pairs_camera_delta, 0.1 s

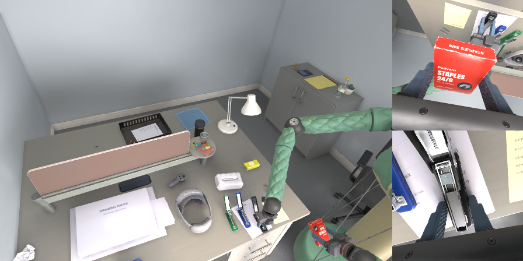R 385 547 1416, -8 74 67, 95 -16 28, 36. L 585 480 1138, -36 -16 92, -92 21 -33, 70. Base. Camera 1345, 7 -73 -68

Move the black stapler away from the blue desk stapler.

R: position x=-1 y=-3 z=+2 grip=-4 | L: position x=+0 y=+0 z=+0 grip=-5
